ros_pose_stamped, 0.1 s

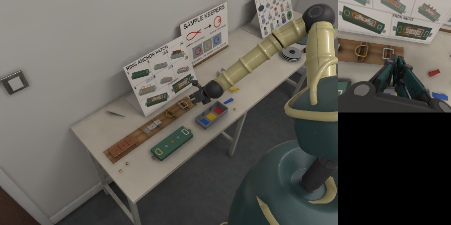R 704 -313 905, 59 -12 -80, -20 -98 0, 3. Camera 68 470 1943, 48 -45 -75, -69 -73 0
pose: {position: {x: 0.7036, y: -0.3133, z: 0.9046}, orientation: {x: 0.943, y: -0.093, z: 0.317, w: 0.033}}
gripper: {position: 0.0034}

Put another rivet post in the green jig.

pose: {position: {x: 0.6869, y: -0.2645, z: 0.9045}, orientation: {x: 0.944, y: -0.093, z: 0.316, w: 0.031}}
gripper: {position: 0.0000}
